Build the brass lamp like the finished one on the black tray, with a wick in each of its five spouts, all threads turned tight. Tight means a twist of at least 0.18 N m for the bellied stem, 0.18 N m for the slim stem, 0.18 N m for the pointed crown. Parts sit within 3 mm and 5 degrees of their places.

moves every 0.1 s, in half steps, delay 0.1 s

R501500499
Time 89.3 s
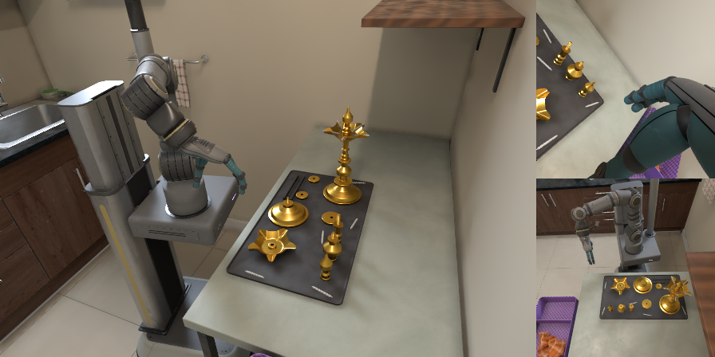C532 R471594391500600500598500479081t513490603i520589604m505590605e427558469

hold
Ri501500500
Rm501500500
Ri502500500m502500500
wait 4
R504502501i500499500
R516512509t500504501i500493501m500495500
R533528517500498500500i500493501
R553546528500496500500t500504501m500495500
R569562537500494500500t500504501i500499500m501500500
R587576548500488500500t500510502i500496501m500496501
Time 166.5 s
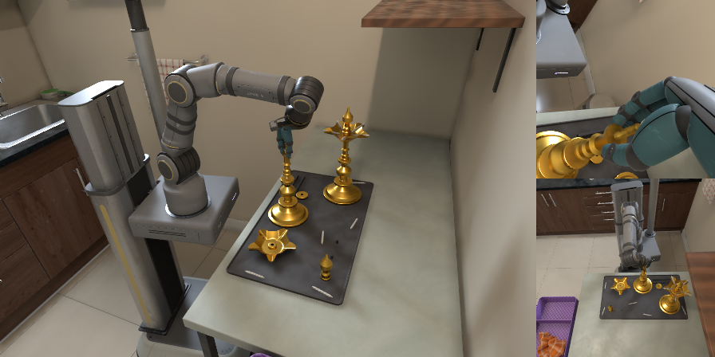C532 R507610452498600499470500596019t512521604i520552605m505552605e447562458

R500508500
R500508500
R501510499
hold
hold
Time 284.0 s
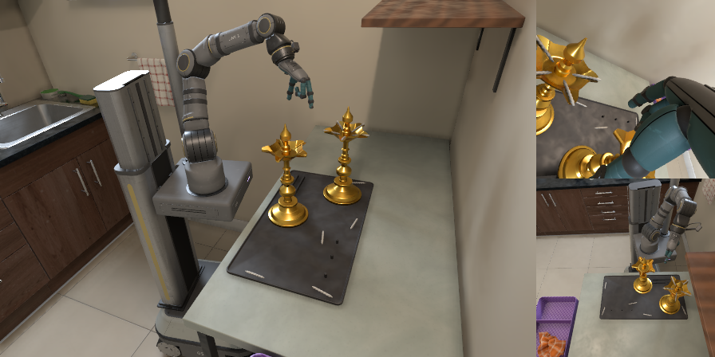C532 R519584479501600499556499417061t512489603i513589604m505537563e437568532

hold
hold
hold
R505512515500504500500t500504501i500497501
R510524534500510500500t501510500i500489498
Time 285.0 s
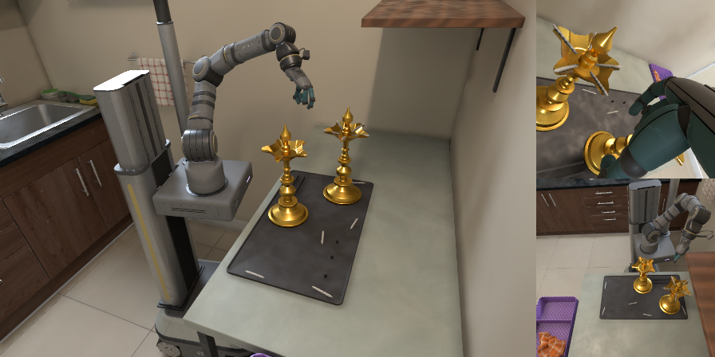C532 R525596495500600501531501405030t513509592i513567592m505537563e447580546

R562592580507562501500i501488500
R569596570508556500500t501508499i501494500
R571598561508550500500t501509500i500495500e588560503
R577600550508542500500t501507500i500496500
R580602537508534500500t500504500i500499500
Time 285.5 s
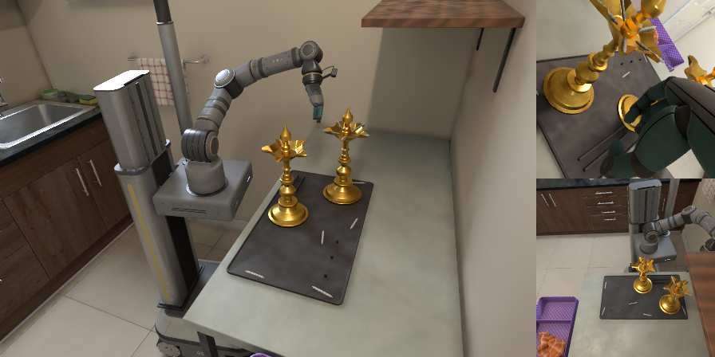C532 R537614509500600505495505400012t514521591i514556592m505537563e461590549

R584602516510522498500t500499499i501493498m500500499e577536471
R585602494510514498500i500499500e572526461
R584598469508504497500t500501500
R582592448508498497500t501507498i501494498m500500499
R577586427508494497500t501501500i500501500m500500501
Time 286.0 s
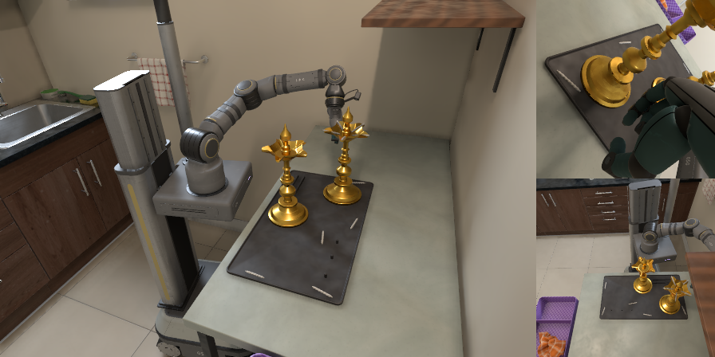C532 R555636511501599511481511402009t514523590i515553592m505536562e478599543

R571578413508492497500t500502499i500498499
R562570407506492497500t500499501i499504501m500500501
R555560409506492497500
R541550421506496497500e541514442
R532538437504500498500e527508448
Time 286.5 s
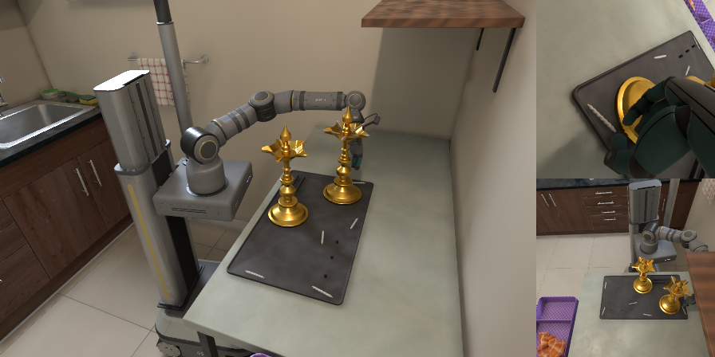C532 R569653492501599516485516402006t515526590i515553591m505536563e493606528

R517522461503502497500
R508510480
hold
hold
hold
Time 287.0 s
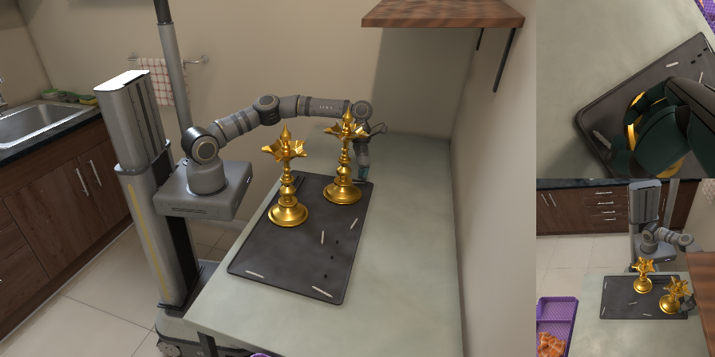C532 R571656487503598517485518403007t515526591i515553591m505536563e495607524

hold
hold
hold
R499498499
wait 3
R501518499
R501538499
R501550499e503510500
R501546499e503508500
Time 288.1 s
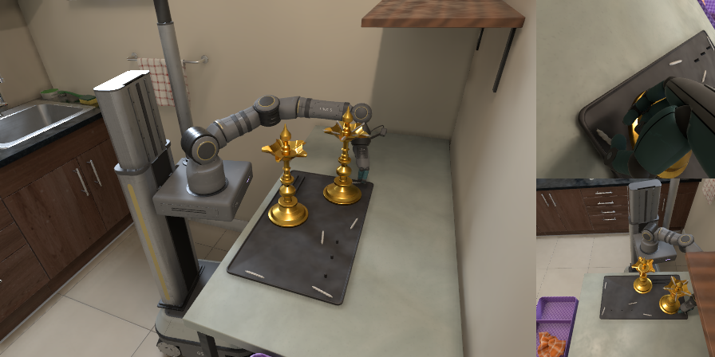C532 R572661487503598517485517403007t515526591i515553591m505536563e495608525

R500530497e501502499
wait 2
R500502500500500500500
hold
Ri500501501
R500500500t500506500i500496501
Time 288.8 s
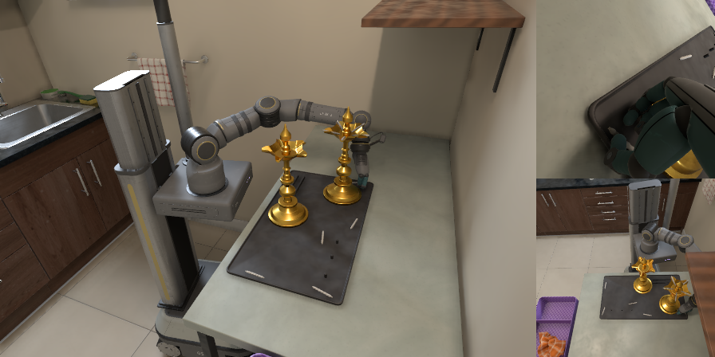C532 R572664487503599517485517403006t515526591i515553591m505536562e496609524

hold
Rt500505500
Rt500503500i501495500
Rt500502500i501495500
Rt500502500i501495500
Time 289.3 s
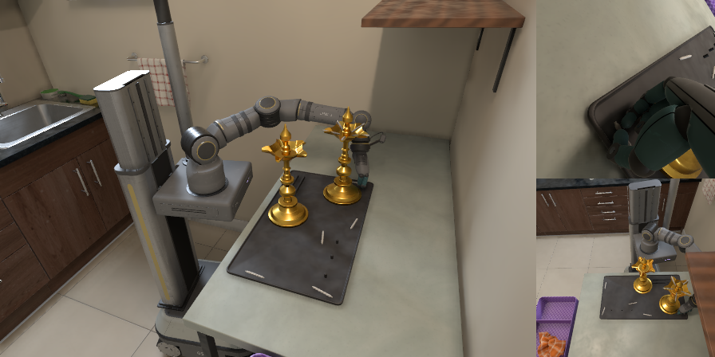C532 R572664487503599517485517403000t515532591i516548592m505536562e496609524

Rt500499500i500499500
Rt500502498i500497498m500500499
Rt500503498i500496498m500500497
R500502497
Rt501505498i501496498m500500497
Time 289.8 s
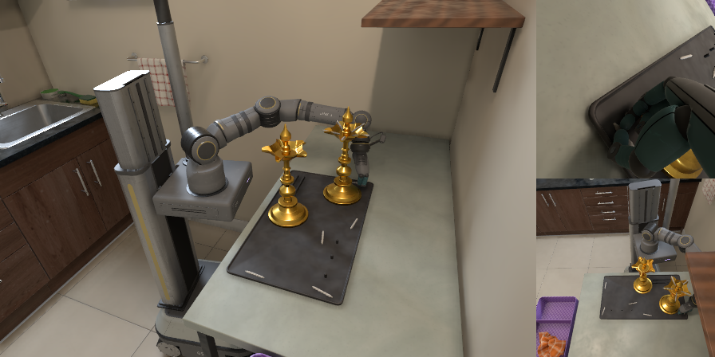C532 R572664487503598517485517403000t514531591i516546591m505536560e496609524

Rm500500497
R500502500
Rm500500497
hold
hold
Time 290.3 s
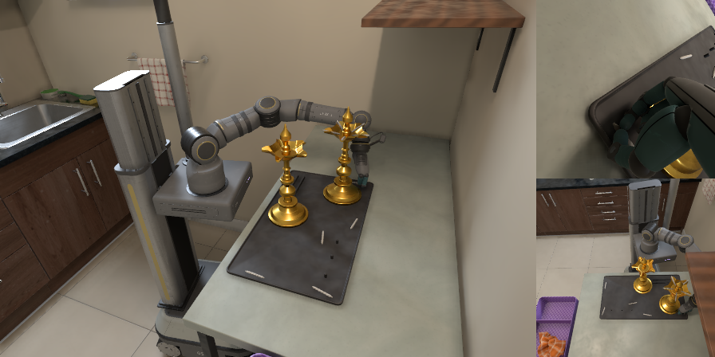C532 R572664487503598517485517403000t515531591i516546591m505537557e496609524

Rm500500498
hold
hold
Rm500501498
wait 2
R500488500
R497474503500498500500
R488456522499490499500
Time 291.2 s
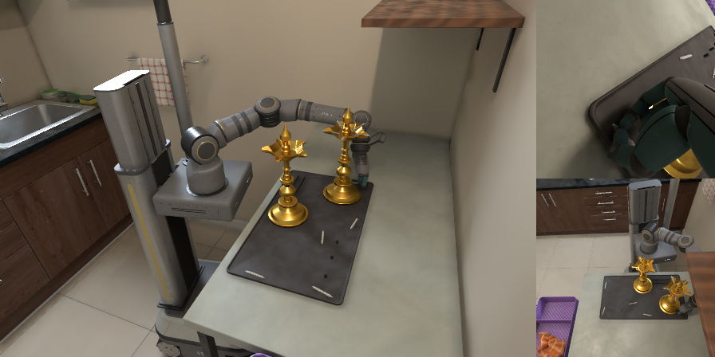C532 R572664488503598517485517403000t515532591i516545591m505538553e496609524

R476444546497478497500
R463432572497464494500
R452422587497454494500
R444412592497446492500
R439406591497440492500
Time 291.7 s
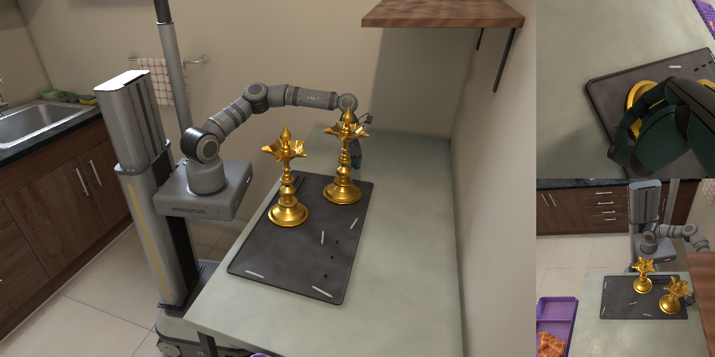C532 R564649502502599516510515402000t515532591i516545591m505538553e481596538

R436402583497434492500
R434396570497428492500
R431388548500424492500
R429382526501422490500
R429382494504424490500
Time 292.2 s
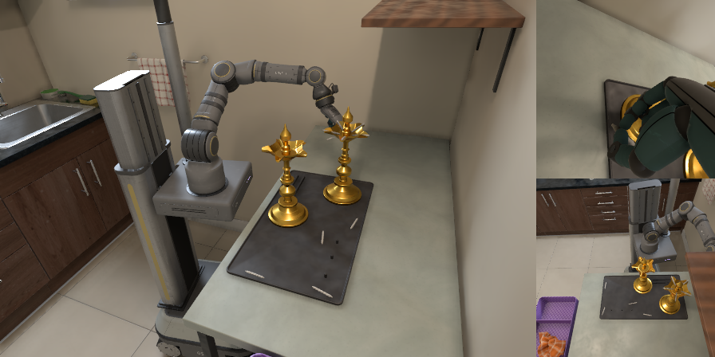C532 R550626516502599516559512420000t515532591i516545591m505538553e454577541

R430386467505424489500
R430398437507428490500
R432412417507430490500
R432428403507436493500e441468423
R430436393507440493500e460482443
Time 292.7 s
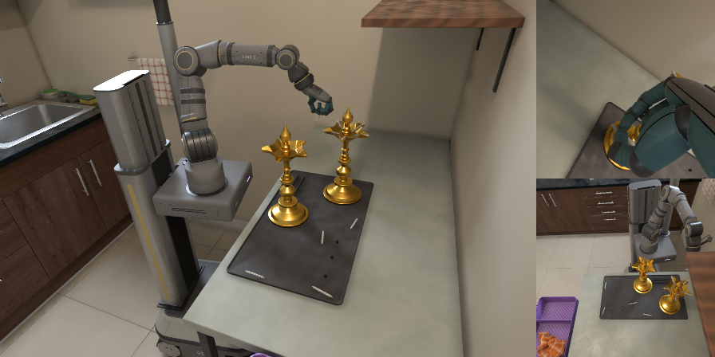C532 R535605504501598521592508461000t515532591i516545591m505538553e434562520

R424450388510446493500e473488458
R418462385510450493500
R413478385510454493500
R410492388508456494500t500505497i500496499
R410506394508460497500
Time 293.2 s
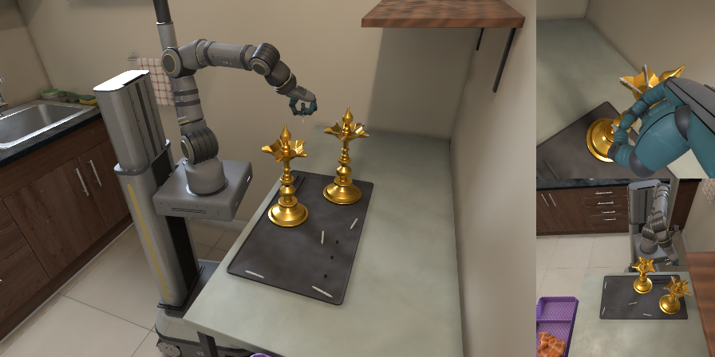C532 R518598481497596527600504497000t515532591i516545591m505538553e430560512

R415516407507462498500
R428522425507466498500
R446522444506472500500
R469516466503482500500
R485508484
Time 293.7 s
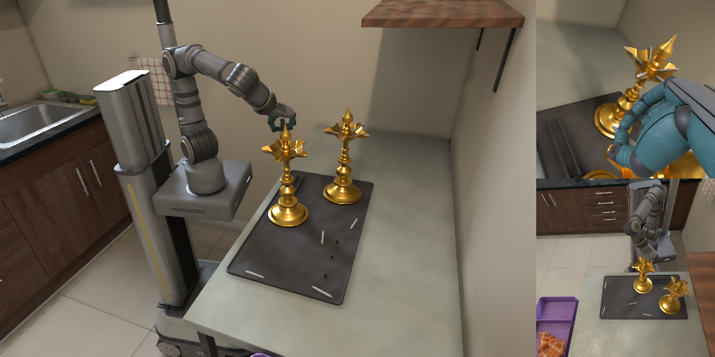C532 R504602466492595531598502520000t514532591i516546592m505538553e433558504

hold
hold
hold
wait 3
R504500498
hold
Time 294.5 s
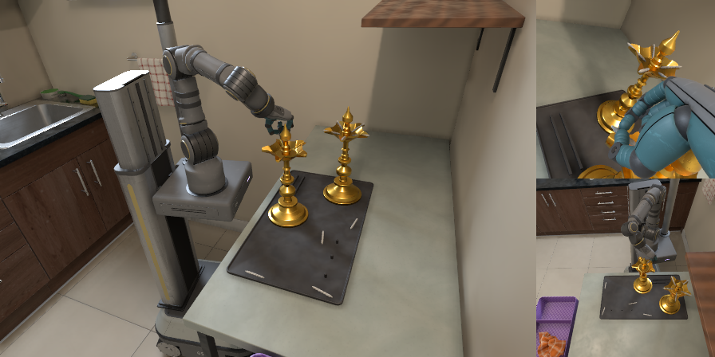C532 R503602465492595531598502521000t514532591i516546592m505538553e433558504

hold
hold
hold
R500514500503498500500
R497526500504498501500
R497524500
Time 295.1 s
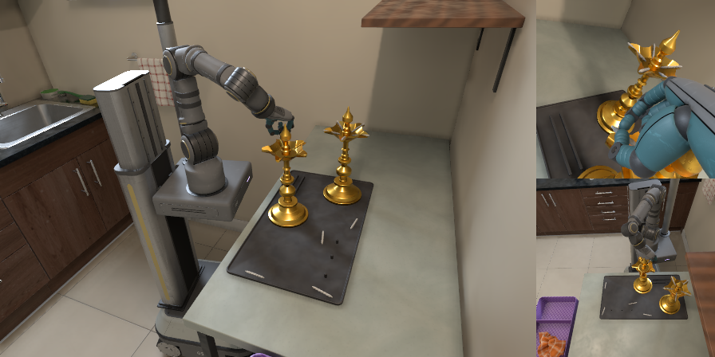C532 R504603466492595531598502521000t514532591i516546592m505538553e434558503

R500514500503498500500
hold
hold
R501500499
hold
Rt501502499i500498499
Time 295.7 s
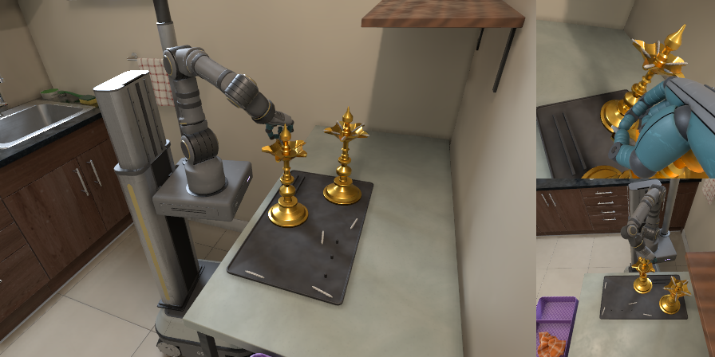C532 R503606466491594533597501522000t514532591i516546592m505538553e434558503

Rt501500500i500499500
Rt500499500i500501500
Rt500498500i500502500
Rt500497500i500503500
Rt500493500i499507500m500499504
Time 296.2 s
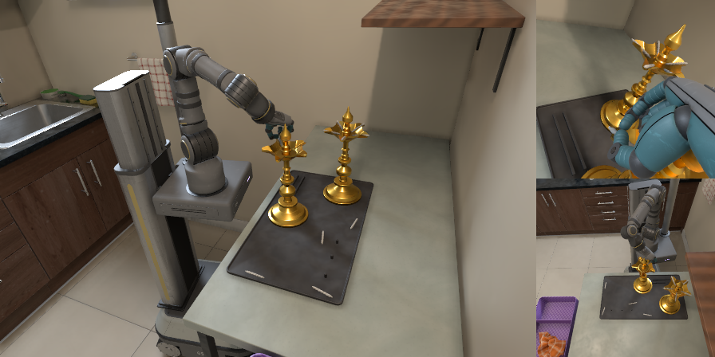C532 R503606466491594532597501522000t514531591i516547592m505538553e434558503

Rt500495500m500500505
Ri499505499m500500505
Rm500500505
Rm500500504
Rm500500504
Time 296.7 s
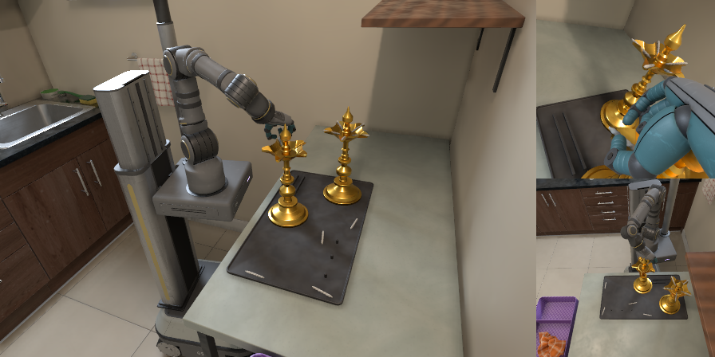C532 R503606466491594532597501522007t514526591i515554592m505537560e434558503

R501498499m500500502
R501488499
R500470500m500500501
R494454500491492497500
R486446500480478492500
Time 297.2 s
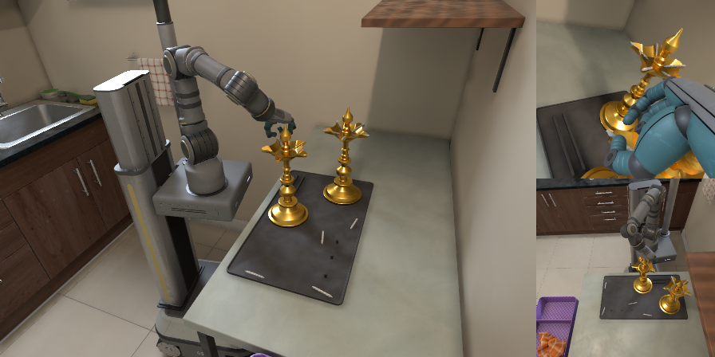C532 R503603466491594532597501522007t514525591i515554592m505537562e434558503

R476448502467464486500
R469456504460456482500
R463466504460456482500
R458472501467464486500e480508533
R463480501478474491500
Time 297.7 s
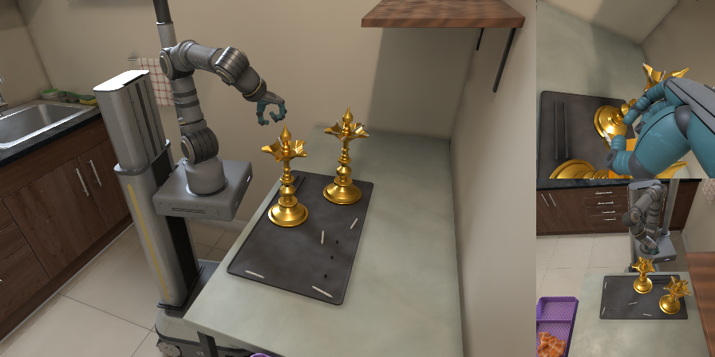C532 R498594466497600507588499547007t514525591i515554592m505537562e430559507

hold
hold
R499500499
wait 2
B499497500
B497488500
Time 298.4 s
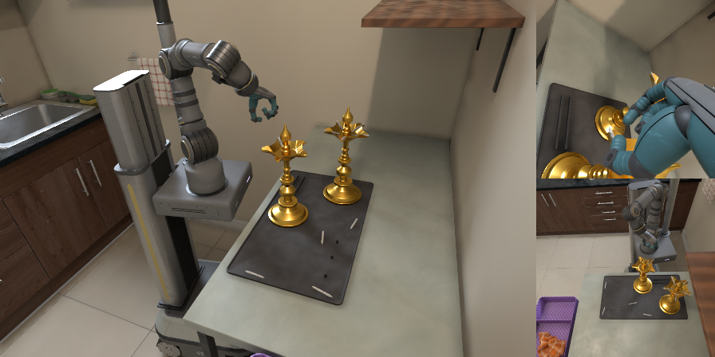C532 R494592466500600500584500554007t514525591i515554592m505537562e428560510

R501500496500500500500 B493474500
B489460500
B486449500
B484442500
B482438500
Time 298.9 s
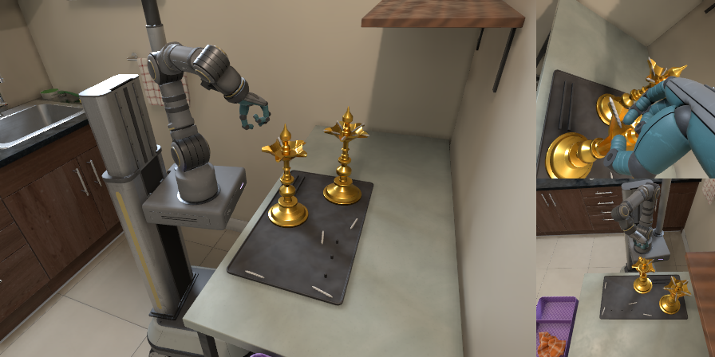C532 R485592449500600500584500554007t514525591i515554592m505537562e418560491

B482438500
B484441500
B486448500
B488457500
B491470500
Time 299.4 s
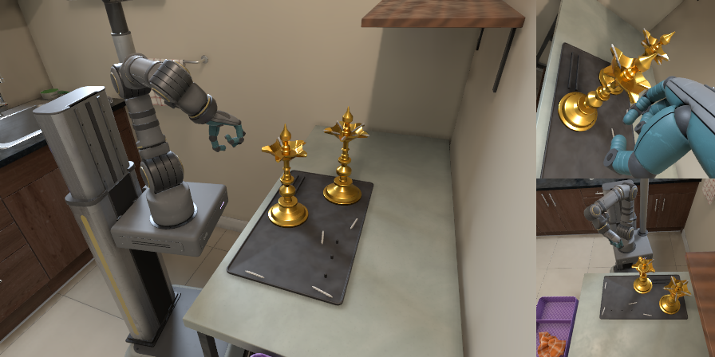C532 R472592424500600500584500554007t514525591i515554592m505537562e406560469

B496484500
hold
hold
hold
hold
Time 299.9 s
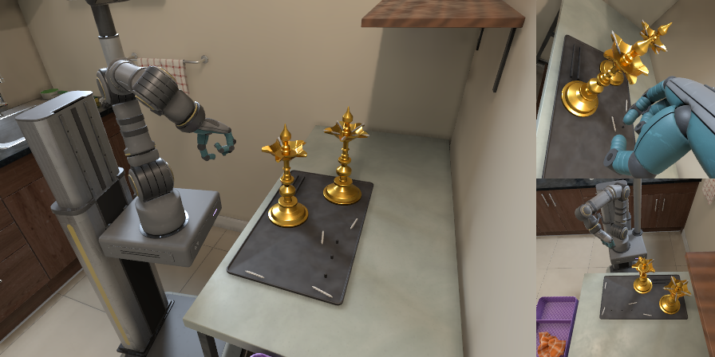C532 R468592417500600500584500554007t514525591i515554592m505537562e403560462

hold
hold
R501504499
R503520491
R507542484
R510570474
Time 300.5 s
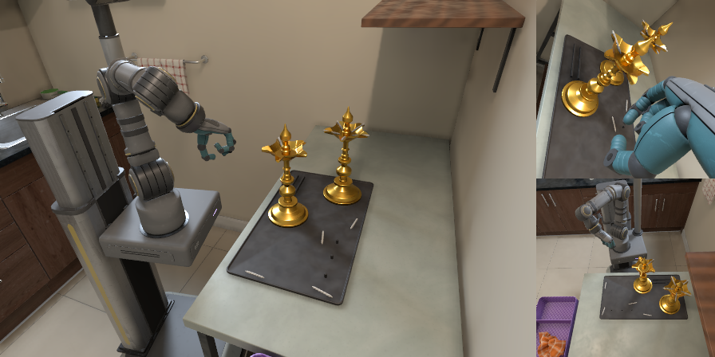C532 R468594416500600500584500554007t514525591i515554592m505537562e403559461

R513594466499498501500
R516618457496492504500
R522634450495484509500
R532640442493472510500
R543638436490460510500
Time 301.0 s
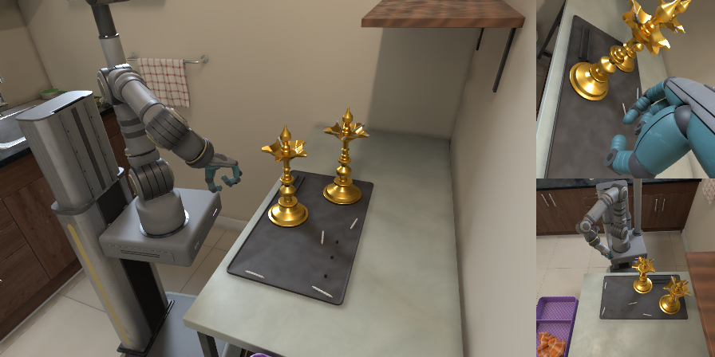C532 R471616408497600498581504558007t514525591i515554592m505537562e409558451

R547636438488448510500
R549634445485440510500
R537626461486446509500
R525614477489458506500
R512590490493474504500
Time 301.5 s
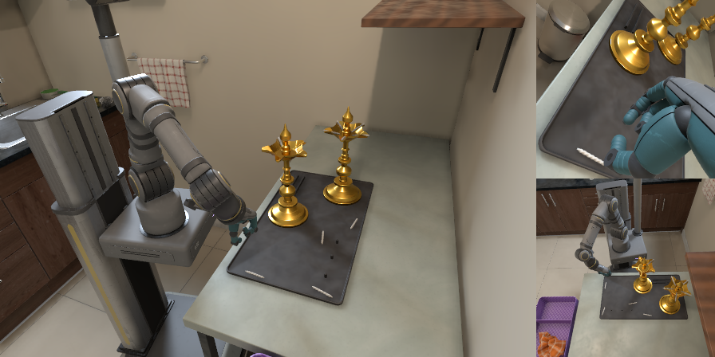C532 R479642397492599489557514581007t514525591i515554592m505537562e424560433

R506568497496484502500
R501540499
R500520500
hold
hold
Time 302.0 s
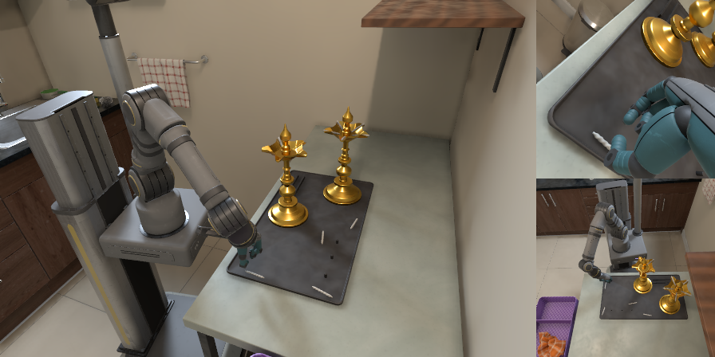C532 R481655396492599485545517587007t514525591i515554592m505537562e430564427

hold
R500518497
R500538497
R499550499
R499546499
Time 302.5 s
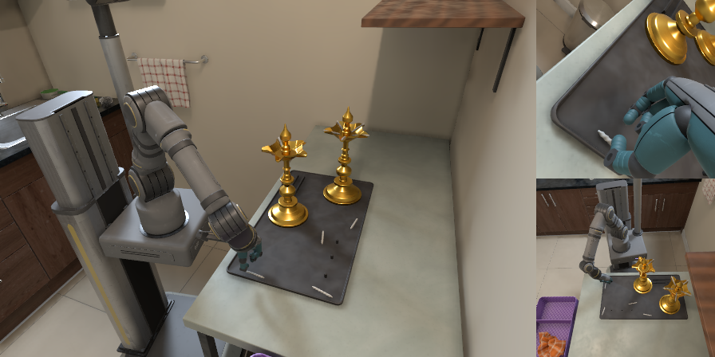C532 R481659395492599485546517587007t514525591i515554592m505537562e431564426

R499530499
hold
hold
hold
Rt501504500i501496501
hold
